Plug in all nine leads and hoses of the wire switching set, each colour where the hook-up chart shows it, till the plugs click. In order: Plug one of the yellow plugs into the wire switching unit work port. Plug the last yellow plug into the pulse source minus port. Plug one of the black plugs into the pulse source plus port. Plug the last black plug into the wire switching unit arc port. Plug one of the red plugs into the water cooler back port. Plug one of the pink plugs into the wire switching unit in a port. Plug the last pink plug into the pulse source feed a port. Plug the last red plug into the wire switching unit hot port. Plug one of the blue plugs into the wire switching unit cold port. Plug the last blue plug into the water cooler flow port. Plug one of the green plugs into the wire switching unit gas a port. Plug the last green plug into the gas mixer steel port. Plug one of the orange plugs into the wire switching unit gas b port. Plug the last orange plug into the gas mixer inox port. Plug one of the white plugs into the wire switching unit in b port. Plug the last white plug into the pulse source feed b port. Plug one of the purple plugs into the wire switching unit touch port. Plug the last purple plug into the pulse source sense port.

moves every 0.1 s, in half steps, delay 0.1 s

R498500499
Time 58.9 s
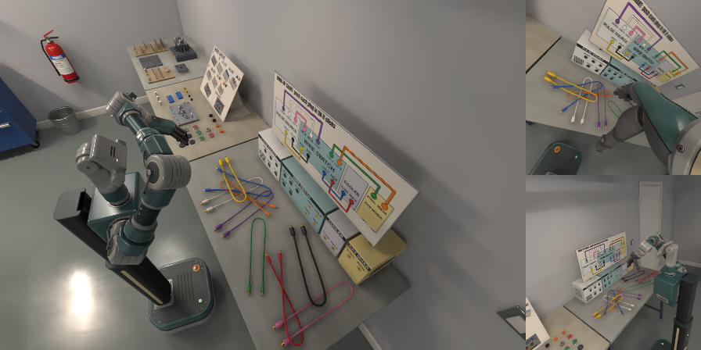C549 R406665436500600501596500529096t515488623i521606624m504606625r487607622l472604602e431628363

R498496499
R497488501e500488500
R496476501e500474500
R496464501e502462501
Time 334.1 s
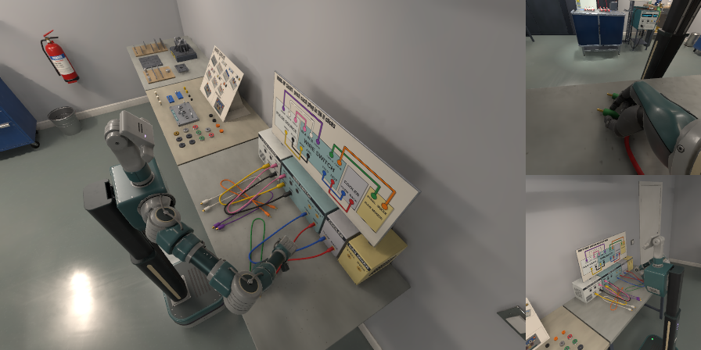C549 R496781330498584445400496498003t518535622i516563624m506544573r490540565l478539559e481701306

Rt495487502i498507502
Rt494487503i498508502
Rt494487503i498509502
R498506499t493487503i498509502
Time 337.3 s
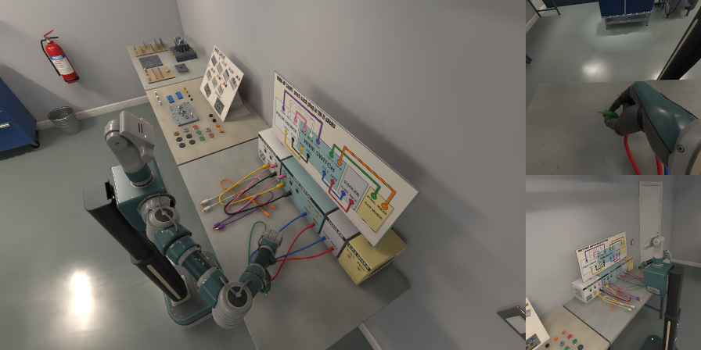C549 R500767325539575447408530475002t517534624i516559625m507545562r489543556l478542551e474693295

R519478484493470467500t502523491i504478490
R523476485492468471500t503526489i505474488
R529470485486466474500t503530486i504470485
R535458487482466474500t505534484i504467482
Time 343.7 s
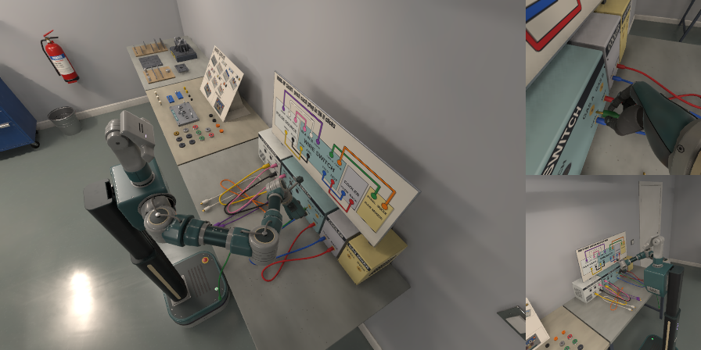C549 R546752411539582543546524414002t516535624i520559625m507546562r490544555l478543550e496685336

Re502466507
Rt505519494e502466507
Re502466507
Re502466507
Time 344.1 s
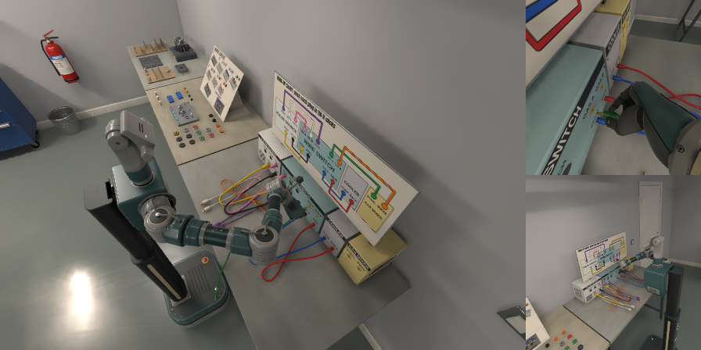C549 R546752411539582543546524414003t515534624i517558625m507545562r490544556l478542550e496685336

hold
hold
hold
Rt504519493i502483493
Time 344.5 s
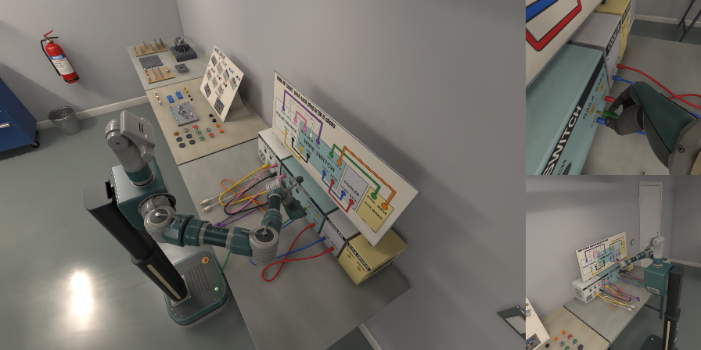C549 R546752411538582543546524414003t516534625i517558625m507545562r490544556l478542550e496685336

hold
hold
hold
hold
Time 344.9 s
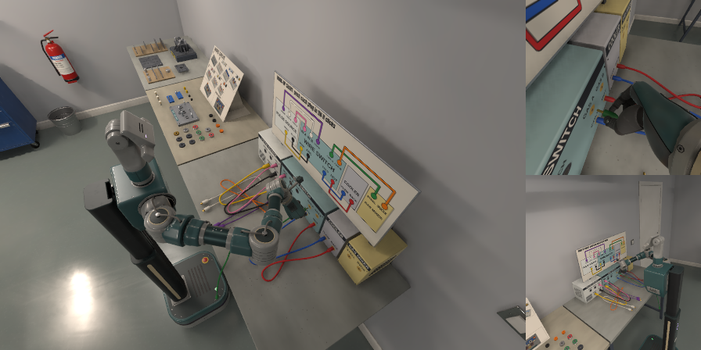C549 R546752411538582543546524414002t518534624i516559625m507545562r490544556l478542550e496685336

hold
R499498504499508504500
R502498507495516507500
R503498510495520509500
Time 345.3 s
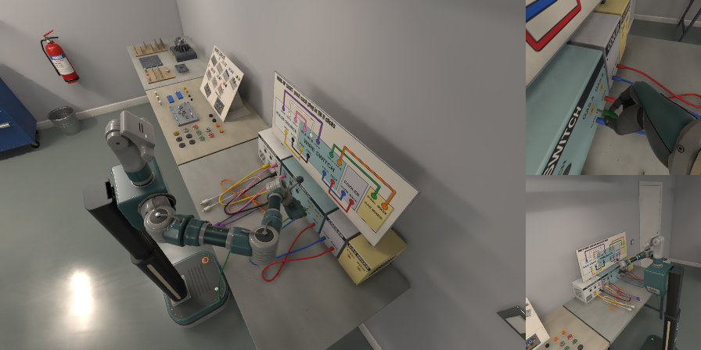C549 R546752411539582542544524413002t519534624i516559625m507545562r490544556l478542550e497685337

R502498507495518507500
R501498503498512506500
R497500501499506502500
hold
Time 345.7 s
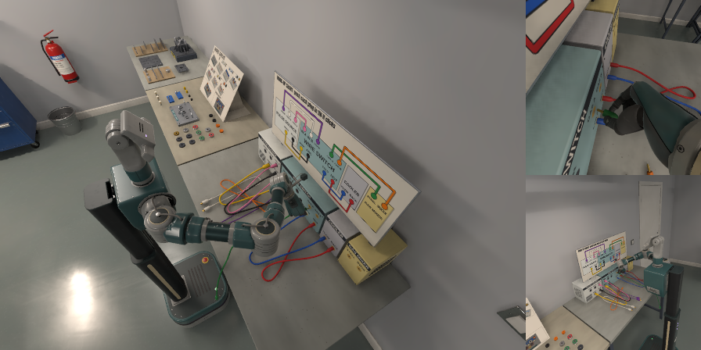C549 R547752412539585535532524408002t519534624i516559625m507545562r490544556l478542550e498686343

R497498501
hold
hold
hold
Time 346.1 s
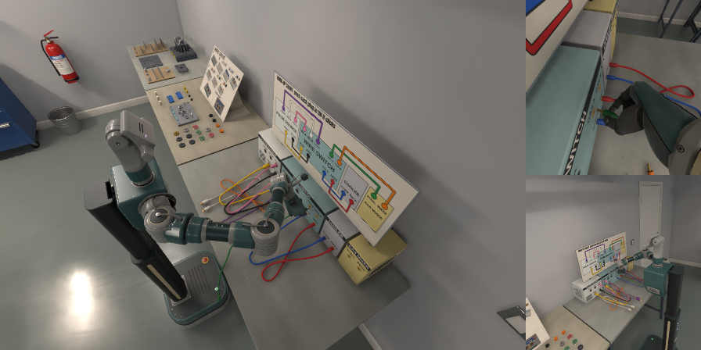C549 R547752412539585535531523408002t519534624i516559625m507545562r490544556l478542550e498686344

hold
hold
hold
hold
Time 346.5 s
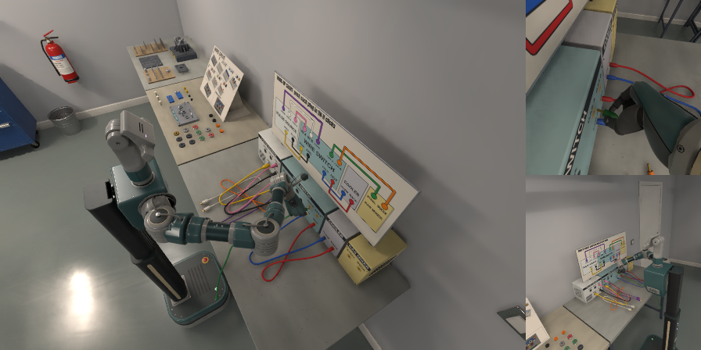C549 R547752412539585535531523408002t519534624i516559625m507545562r490544556l478542550e498686344

hold
hold
hold
hold
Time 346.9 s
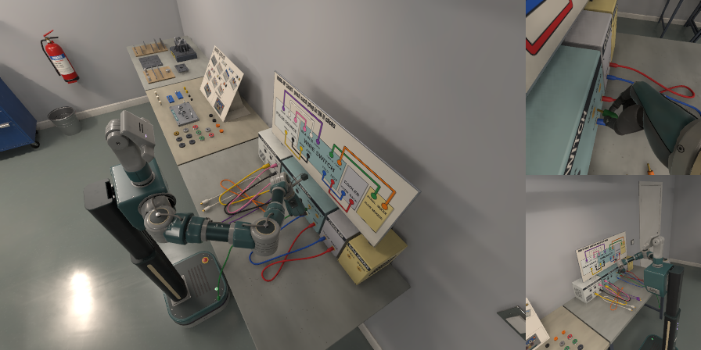C549 R547752412539585535531523408002t519534624i516559625m507545562r490544556l478542550e498686344

R496498505
R496496509
R495496513
R498496512
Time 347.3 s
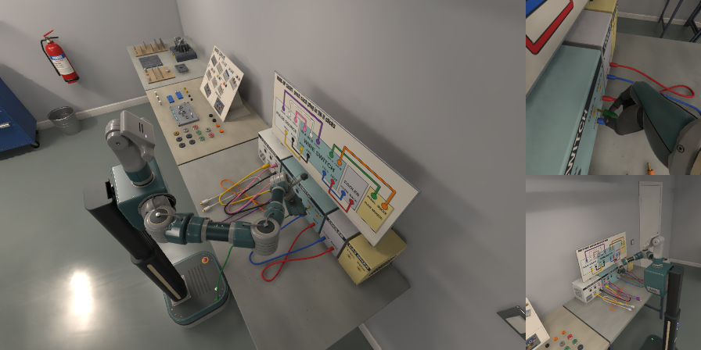C549 R547752413539585535531523408002t519534624i516559625m507545562r490544556l478542550e498686345

R504498508500496500500
R507498503500492500500
R510498497500488500500
R511496498499482502500
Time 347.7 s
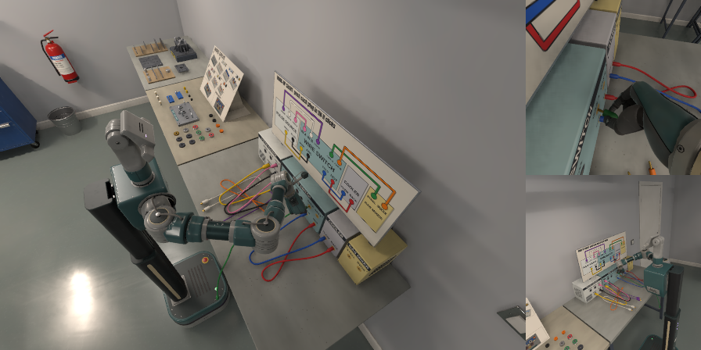C549 R548752414538585536533523409002t519535624i516559625m507545562r490544556l478542550e498686345

R511496498499482502500t502521492i504479492
R506498500500490500500t503525490i505475489
Rt503529487i505471486
Rt504532484i505467482
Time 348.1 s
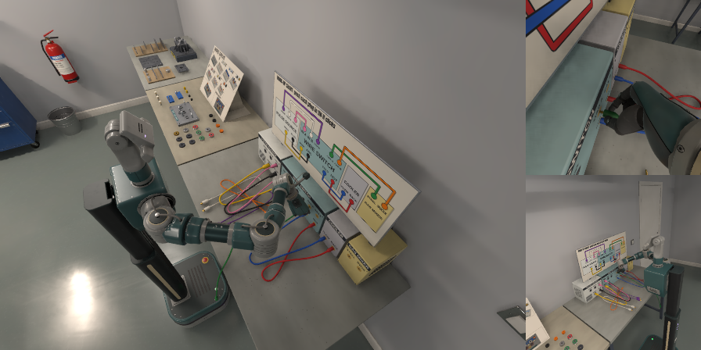C549 R550752413533586539542524413002t517535624i517559626m507545562r490544556l478542550e497685342

R499498502t506536481i508465480
Rt506537480i508463478
hold
hold
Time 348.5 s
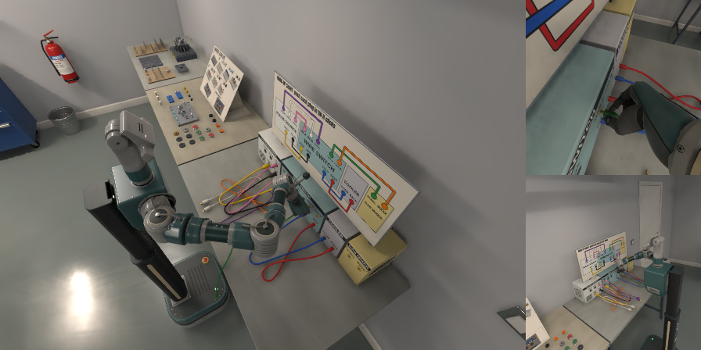C549 R550752414533586539543523413001t517536624i516559625m507545562r490544556l478542550e498685342

hold
hold
hold
hold
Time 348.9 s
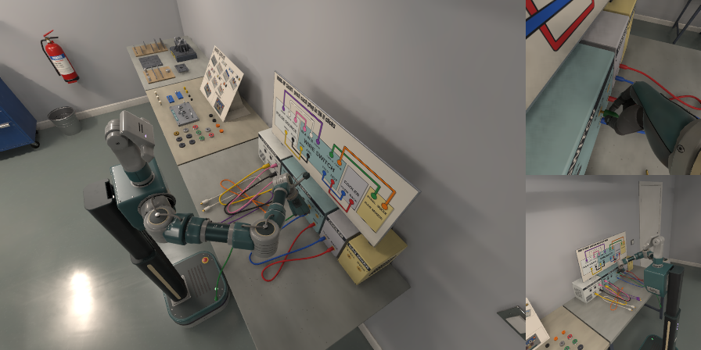C549 R550752414533586539543524413001t517536624i516559625m507545562r490544556l478542550e498685342

hold
hold
hold
R501498503
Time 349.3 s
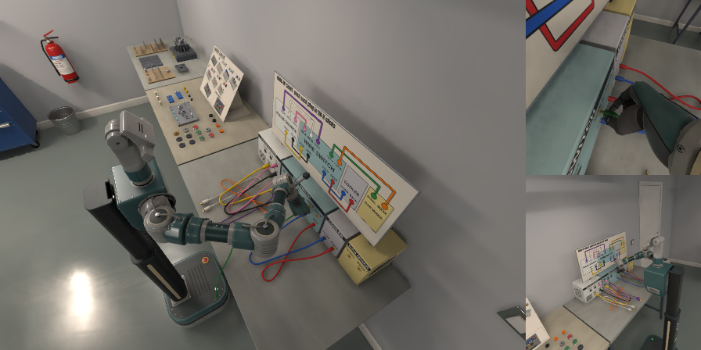C549 R550752414533586539543524413001t517536624i516559625m507545562r490544556l478542550e498685342

R506498507500504500500
R507498509500506500500
R509500510500506500500
R511498511501506498500
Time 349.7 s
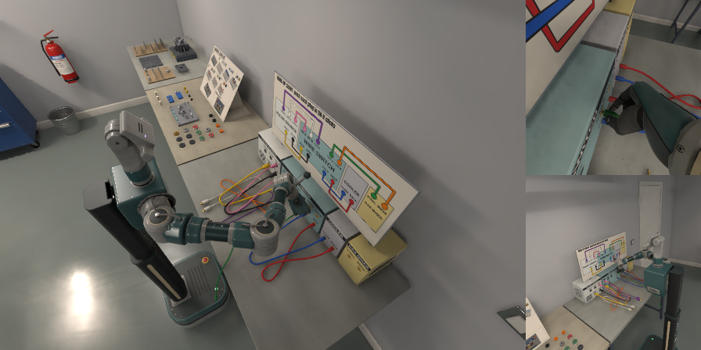C549 R551752414533586538541524412001t517536624i516559625m507545562r490544556l478542550e498685344

R513498511501506498500
R514498514501506498500
hold
Rt510536480i509462477
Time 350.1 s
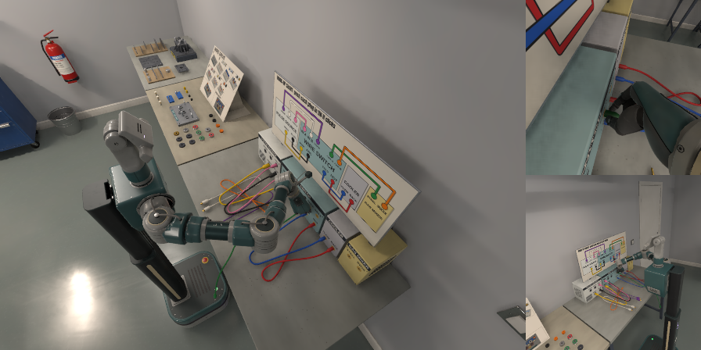C549 R552752415535586537537523410001t515537623i516560625m507545562r490544556l478542550e498686347

R508500507
hold
hold
hold
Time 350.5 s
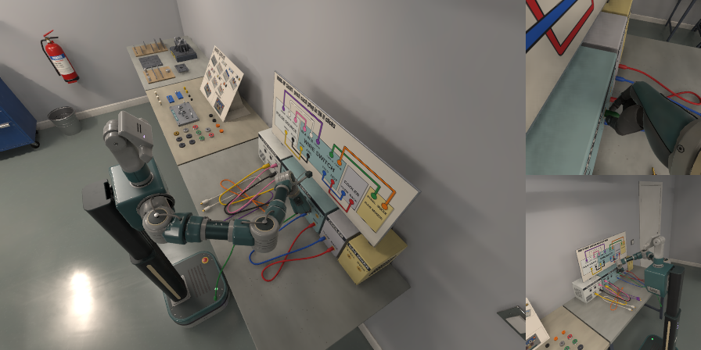C549 R552752415535586537537523410001t515537623i516560625m507545562r490544556l478542550e498686347

hold
hold
hold
hold
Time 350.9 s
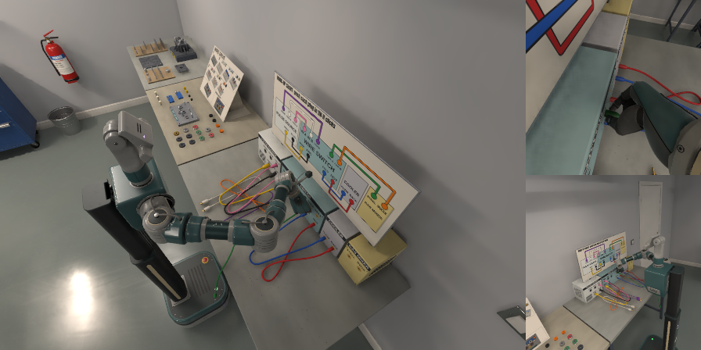C549 R552752415535586537537523410001t515537623i516560625m507545562r490544556l478542550e498686347

hold
hold
hold
Rt511535480
